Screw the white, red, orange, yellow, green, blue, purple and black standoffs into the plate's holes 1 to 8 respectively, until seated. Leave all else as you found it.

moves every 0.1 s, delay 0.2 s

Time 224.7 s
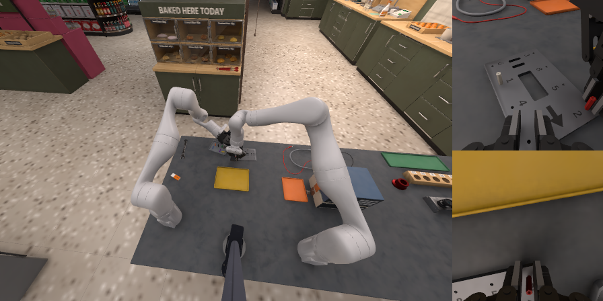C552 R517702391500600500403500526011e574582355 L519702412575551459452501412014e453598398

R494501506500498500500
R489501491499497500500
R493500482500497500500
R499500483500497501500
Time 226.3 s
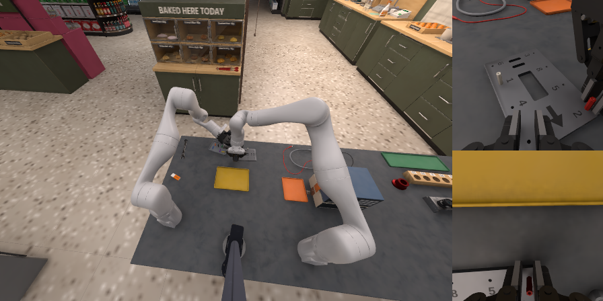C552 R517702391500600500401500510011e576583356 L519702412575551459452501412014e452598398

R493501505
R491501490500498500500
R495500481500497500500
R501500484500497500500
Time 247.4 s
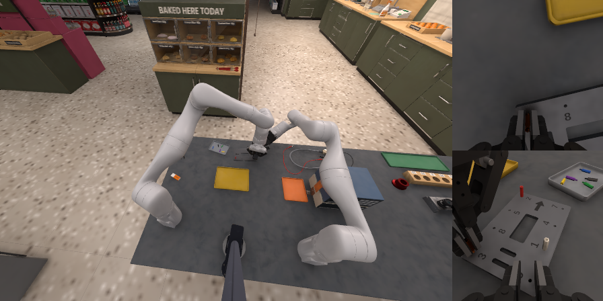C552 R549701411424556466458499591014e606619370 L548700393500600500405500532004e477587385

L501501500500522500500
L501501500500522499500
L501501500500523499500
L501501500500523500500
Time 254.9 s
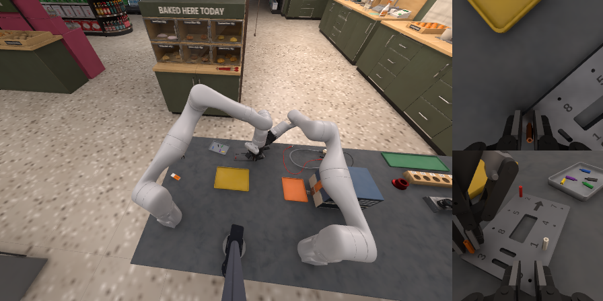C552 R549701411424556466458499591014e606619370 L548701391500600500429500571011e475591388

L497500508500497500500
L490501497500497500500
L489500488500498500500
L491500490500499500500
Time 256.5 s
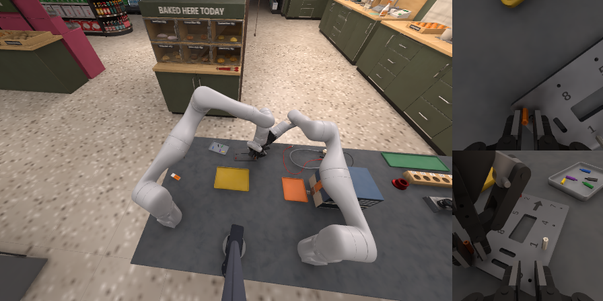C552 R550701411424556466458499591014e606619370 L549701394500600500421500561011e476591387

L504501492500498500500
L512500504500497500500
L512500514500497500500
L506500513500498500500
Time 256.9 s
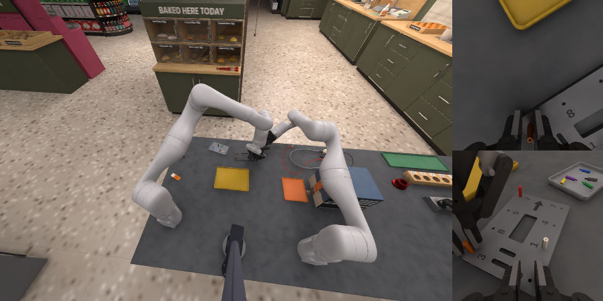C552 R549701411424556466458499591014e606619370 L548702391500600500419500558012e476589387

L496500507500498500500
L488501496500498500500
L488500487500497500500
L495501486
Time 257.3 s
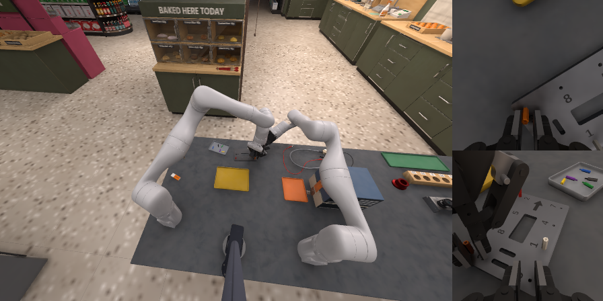C552 R550701411424556466458499591014e606619370 L549701395501600500416501555012e477592387

L505500492500498501500
L511500503500497501500
L511500514500497500500
L505500514500498499500
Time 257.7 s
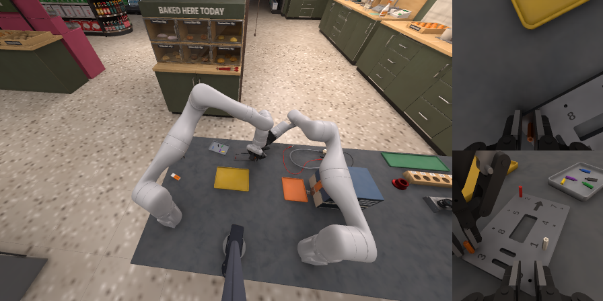C552 R549701411424556466458499591014e606619370 L549702392499600500414499551011e478590386

L496500508500498499500
L489501496500498500500
L489500486500497500500
L495500485500497500500
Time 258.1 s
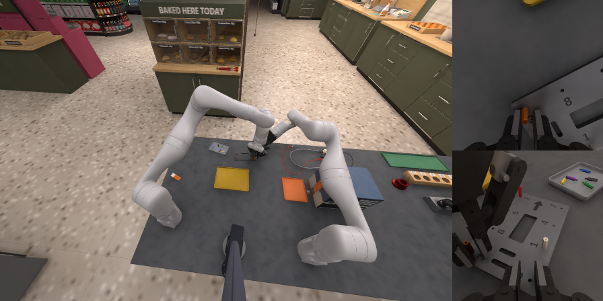C552 R550701411424556466458499591014e606619370 L549702395500600500412500548012e478591386

L505500493500498500500
L511500505500498500500
L511500515500498500500
L504500515500498499500
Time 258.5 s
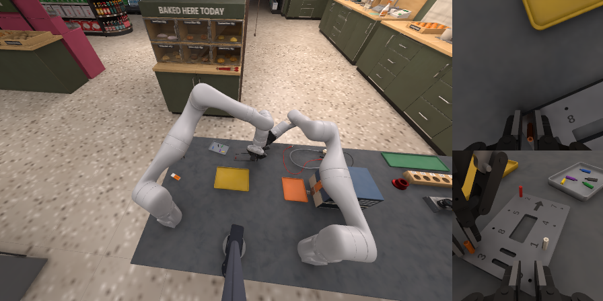C552 R549701411424556466458499591014e606619370 L548701391500600500411500545012e477588385

L495500507500497499500
L489500495500497500500
L490500484500498500500
L497501485500498500500
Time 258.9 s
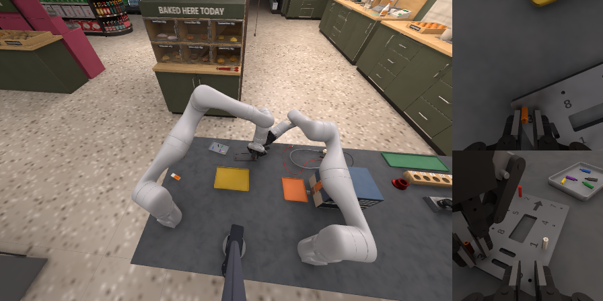C552 R549701411424556466458499591014e606619370 L549701395500600500409500541012e478590386

L506501493500497500500
L511500506500497500500
L509500516499498500500
L502500515499498500500
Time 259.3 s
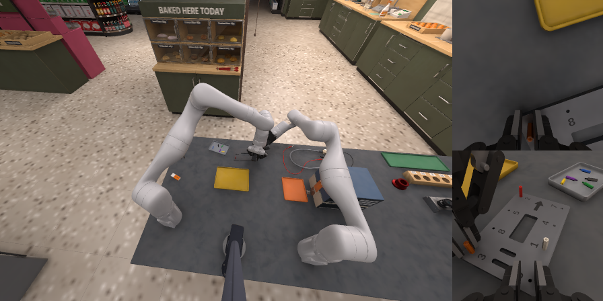C552 R549701411424556466458499591014e606619370 L549702391500600500407500538012e478587384

L494500506500497500500
L490501494
L491500485501498500500e492491499
L497501485500497500500e499496498
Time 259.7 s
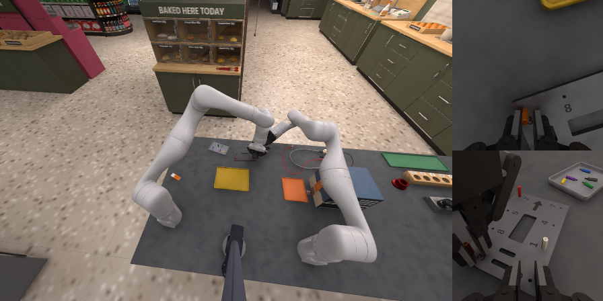C552 R550701411424556466458499591014e606619370 L549701395500600500406500534012e478590386

L506500493500497500500
L510500507500498500500
L508500516499498501500
L501500515499497500500
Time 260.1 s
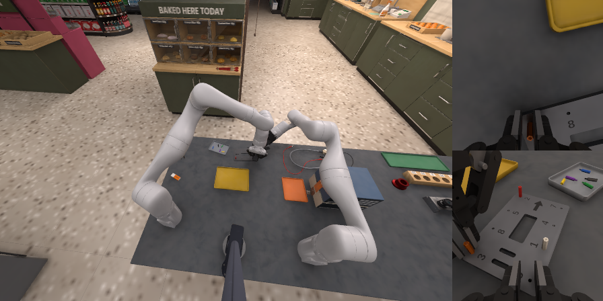C552 R549701411424556466458499591014e606619370 L549701391500600500405500530012e477587385

L493501505
L490500493501498500500
L492500484501497500500
L499501485500497500500
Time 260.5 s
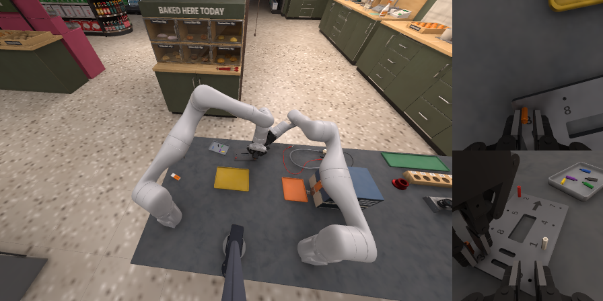C552 R550701411424556466458499591014e606619370 L549701395500600500404501527012e478590386

L506501494500497500500
L509499508500498500500
L506500517499498500500
L501500515500497499500
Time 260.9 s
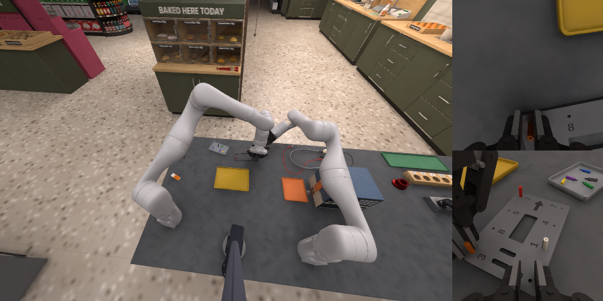C552 R549701411424556466458499591014e606619370 L549701391500600500403500523012e478587384

L494501505500498500500
L493500492500498500500
L496500485500497500500
L498500486
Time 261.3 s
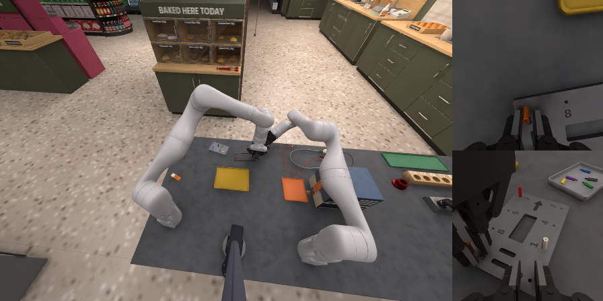C552 R549701411424556466458499591014e606619370 L548702395500600500402500519011e478589385

hold
L500499501
hold
hold
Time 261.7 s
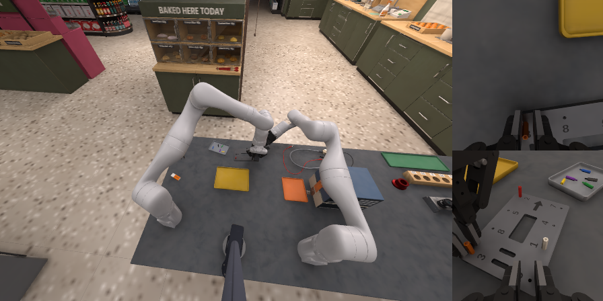C552 R549701411424556466458499591014e606619370 L548701391500600500402500517011e478586384

hold
L501500501500492500500
L501500502500483500500
L502499504500478500500
L502499504500477500500
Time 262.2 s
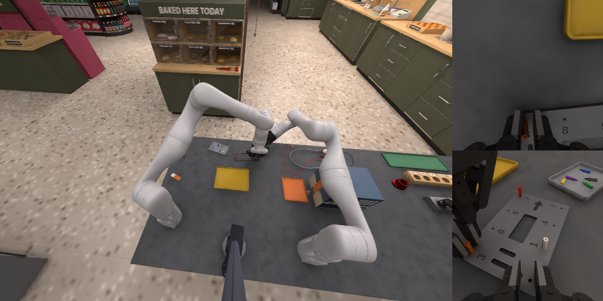C552 R549701411424556466458499591014e606619370 L548701391500600500400500509011e478586384

L501499503500478500500
L501499502500481500489
L501499503500489500500
hold
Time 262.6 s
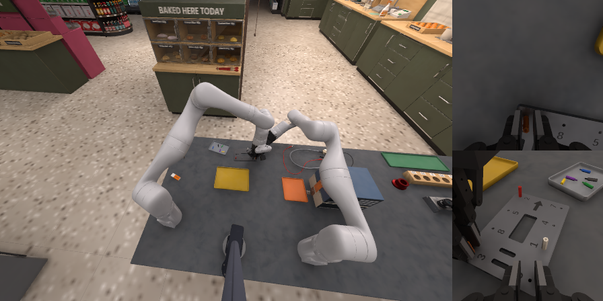C552 R549701411424556466458499591014e606619370 L548701392500600500403500475011e480585382

hold
hold
hold
L500500500500510500500
L500500500500519500500
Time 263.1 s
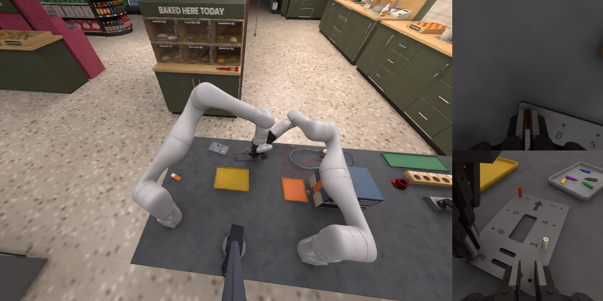C552 R549701411424556466458499591014e606619370 L549701393500600500405500469004e480584381

L500500500500522500500
L500500500500522500500
L500500500500522500500
L500500500500520500500
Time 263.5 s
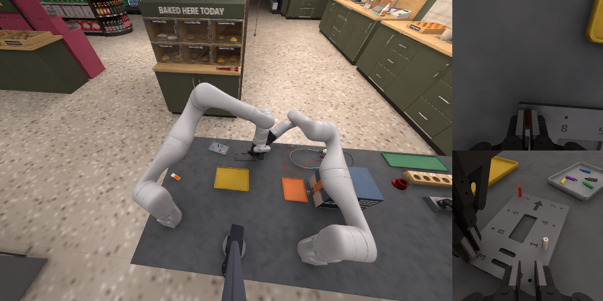C552 R549701411424556466458499591014e606619370 L549701393500600500400500500004e479586383

L500500500500512500500
L500500500500504500500
hold
hold
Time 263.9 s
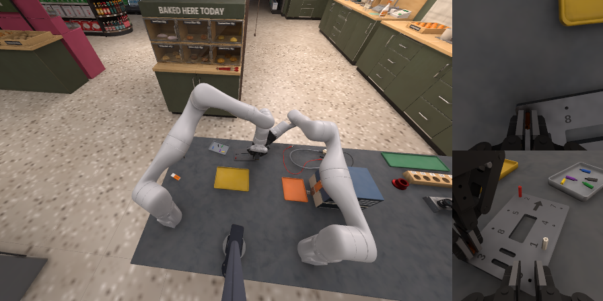C552 R549701411424556466458499591014e606619370 L549701393500600500402500520004e478587384

L500500500500510500500
L500500500500519500500
L500500500500522500500
L500500500500523500500
L500500500500522500500
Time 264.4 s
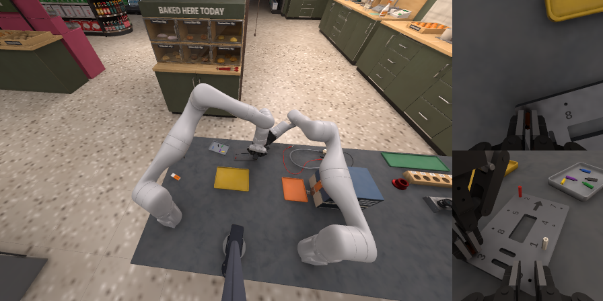C552 R549701411424556466458499591014e606619370 L549701393500600500406500534004e478588385

L500500500500522500500
L500500500500522500500
L500500500500522500500
L500500500500522500500e497509506
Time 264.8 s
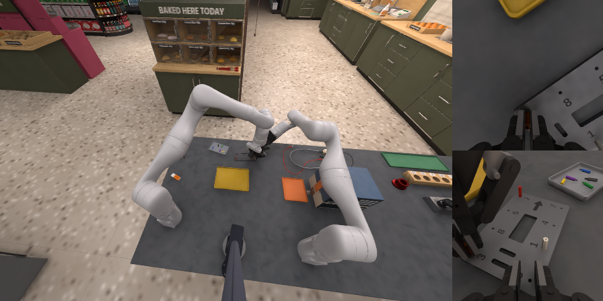C552 R549701411424556466458499591014e606619370 L549701393500600500423500564004e476590387

L500500500500522500500
L500500500500522500500
L500500500500521500500
L500500500500513500500
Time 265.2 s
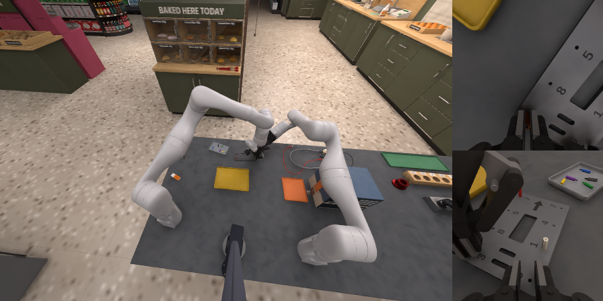C552 R549701411424556466458499591014e606619370 L549701393500600500453500589004e475594389

hold
L500500500500501500500
hold
L500500500500500500510
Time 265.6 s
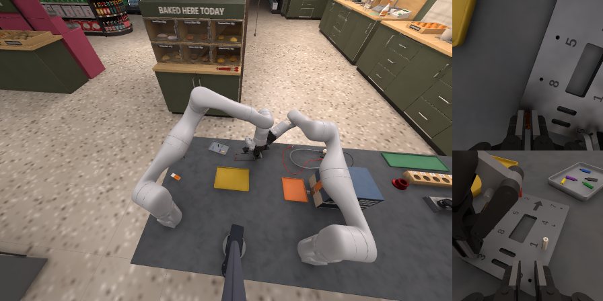C552 R549701411424556466458499591014e606619370 L549701393500600500468500595005e474595390

L500500500500500500508
hold
hold
hold
R501511497 L500497500
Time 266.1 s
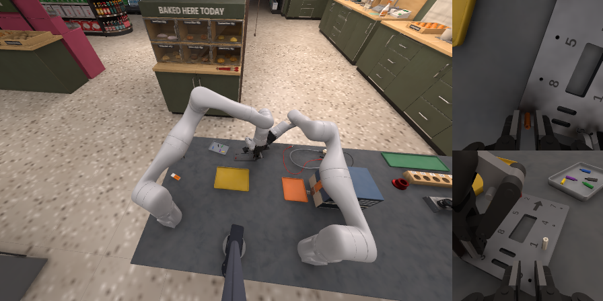C552 R549701411424556466458499591014e606619370 L549701393500600500468500595014e474595390

R501508498 L500492500500501500500
R501500499 L498487500501506498500
R501492500 L494486500503512497500
R504484501502502498500 L490487502506520495500
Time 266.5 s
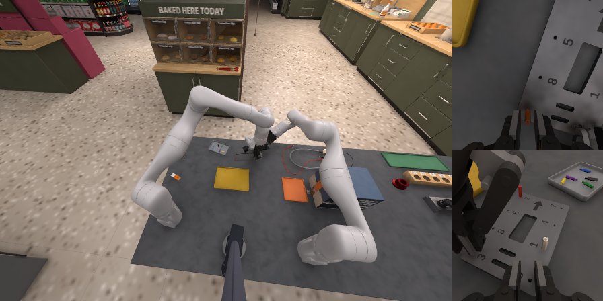C552 R549701411425556466458500591014e606619370 L549698393501600500470500595014e474594390

R508480503504503497503 L487490501509528492500
R516488503506506495500 L484493502511532492500
R521497501508508493500e509456485 L483494501513535493500e461487504
R525499502510509493500e512454481 L483494501514535494500
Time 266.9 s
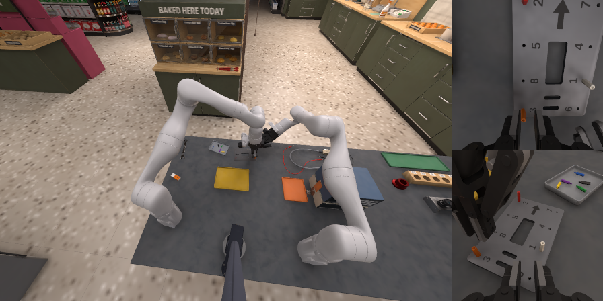C552 R552695412426560471462498592015e606610368 L544693394511599509504490599014e464587390

R527499500511510493500 L482495502515534495500
R528499495510510495500 L482495502516535496500
R525495490509511498500 L481496503516534498500e465493499
R518494484505514501500 L481496504516533499500e465496499
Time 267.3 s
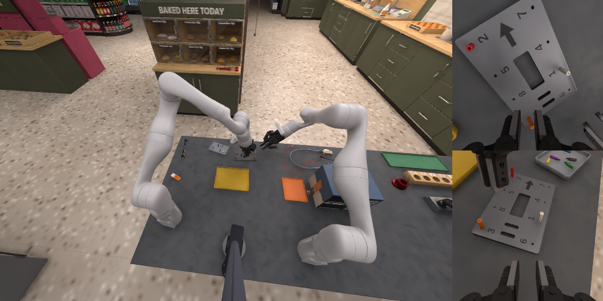C552 R563695412429570491474487596017e611591361 L536691394528594520553467579014e447581391

R509491478501516504500 L482497504517533499500e466496498
R500490473496518507500 L481498505517532500500e466497498
R494489473493521509500 L481500504516530501500e467499498
R489489474491521511500 L482500505515528501500e468500497
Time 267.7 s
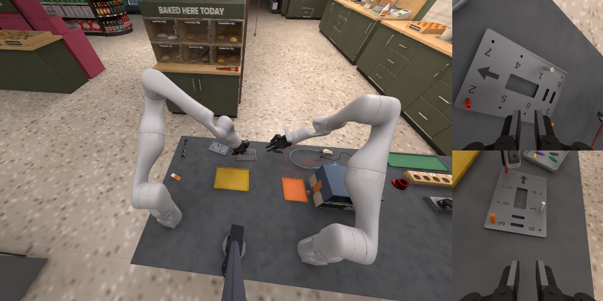C552 R570692404427568511497481598017e619576350 L528690396541587526582452532014e432578390

R489490477491520511500 L483501505513526501500e469501496
R492492482493515508500 L483502506512525501500
R494495488495510505500 L484502506512524500500
L484503505512523500500
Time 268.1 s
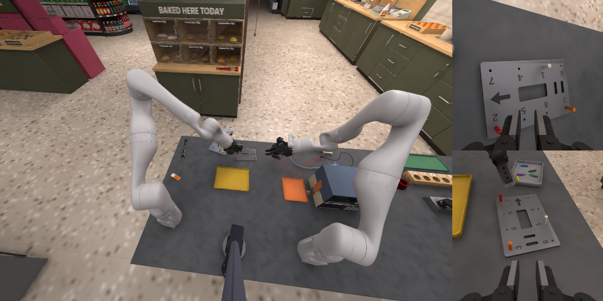C552 R565688393423559526529496596017e626569342 L520690397550583525587453484014e418578388

R499500499 L484503505512523499500
L484503507512524499500
L483505507513525498500
R500500500 L482505508514526497500
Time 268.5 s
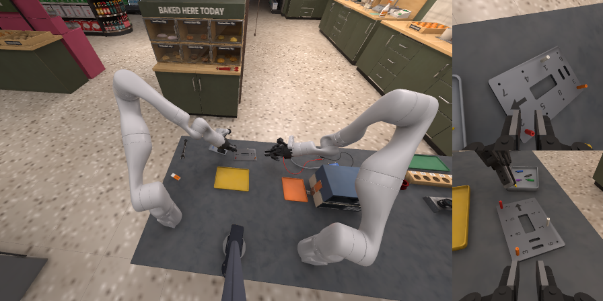C552 R564687391423557529535500594017e628568340 L513691400559578521573460445014e408577385

L480506508514526496500
L480506509515527495500
L480507509516528494500
L480507509517527492500e470527501
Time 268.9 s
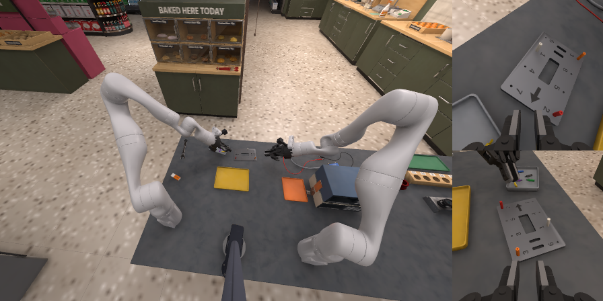C552 R564687391423557529535500594017e628568340 L504693403570571510538476410014e394581382

L482507508516524492500e472529502
L485506507514521493500e476527502
L489505505508512495500e485519501
L498501501503506497500e494509501
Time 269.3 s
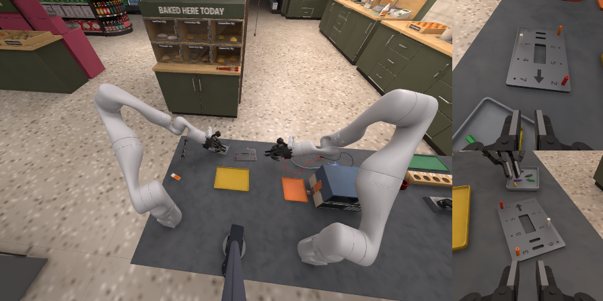C552 R564687391423557529535500594017e628568340 L496696406578563500504495400014e385589382

Le498503500
L500500501
hold
L500500500500499500495
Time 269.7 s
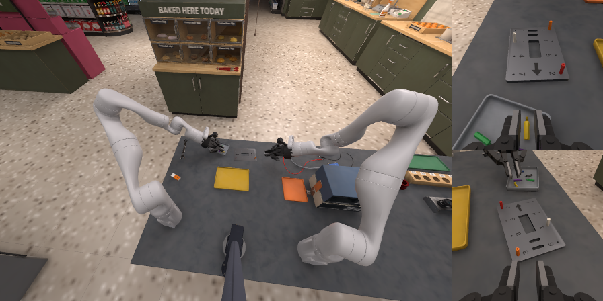C552 R564687391423557528535500594017e628568340 L495697407580560497496500400014e381594382

hold
hold
hold
hold
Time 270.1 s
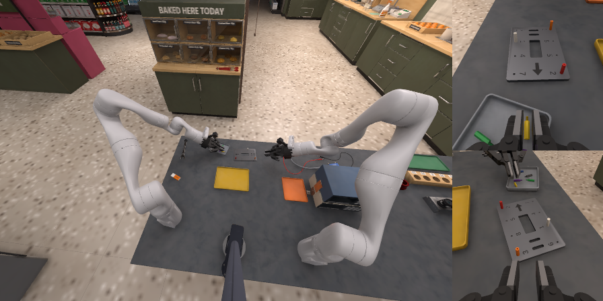C552 R564687391423557529535500594017e628568340 L495697407580560497497500400008e380595382

L500504500
L500507500500501501500
L500509500
L500508501
L499508501
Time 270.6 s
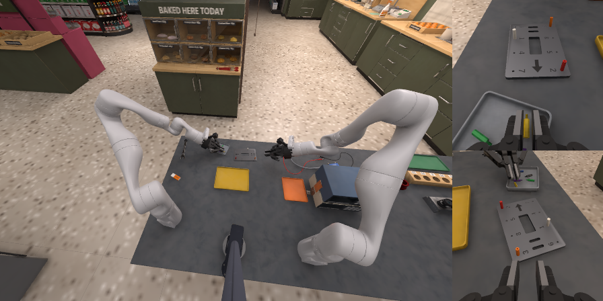C552 R564687391423557528535500594017e628568340 L495699407579561497496500400008e381596383

L500505500
hold
hold
L500500500500500500492
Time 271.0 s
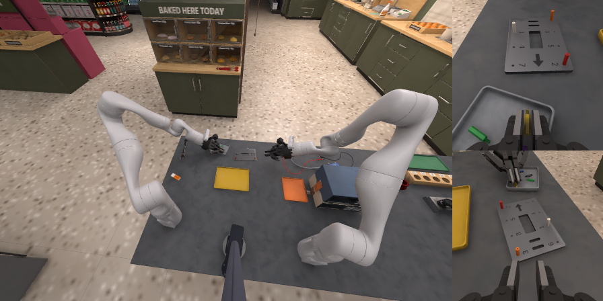C552 R564687391423557528535500594017e628568340 L495702407579561497496500400008e381598384

hold
hold
hold
hold
hold
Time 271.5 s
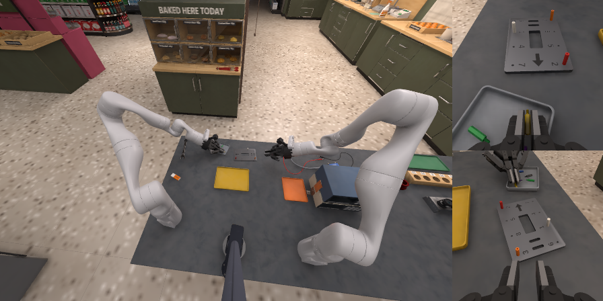C552 R564687391423557528535500594017e628568340 L495702407579561497496500400005e380599384

L500497500500500500509
L500493500
L501488500497498500500
L503486500494495501500
L505488501488490502500
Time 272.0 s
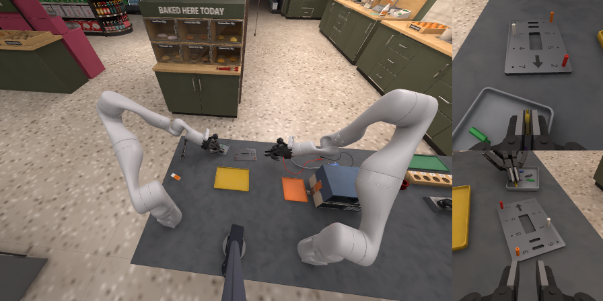C552 R564687391423557528535500594017e628568340 L495700407579561497496499400006e381596383

L508491501482485503500
L509494501478482503500
L510495501477480503500
L510496502477479503500
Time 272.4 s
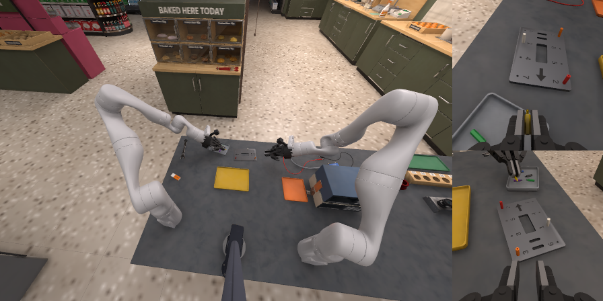C552 R564687391423557528535500594017e628568340 L497695408578562497511482402006e386589383

L510497501478480504500
L509497501478480504500
L509496501479480503500
L510497501479480503500
